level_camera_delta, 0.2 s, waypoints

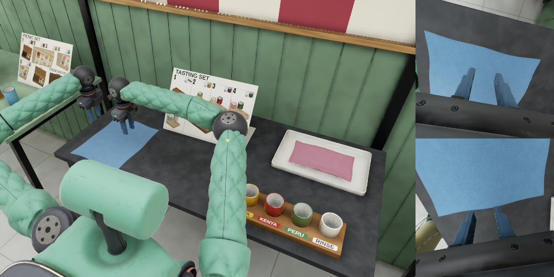R -354 857 1087, 0 100 0, 47 0 89, 34. L -526 857 1182, 0 100 0, 46 0 89, 36. Base. Camera 971, 0 64 77, 100 1 0

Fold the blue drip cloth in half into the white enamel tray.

R502539502500500500500 L502539501500500500500 B500500500
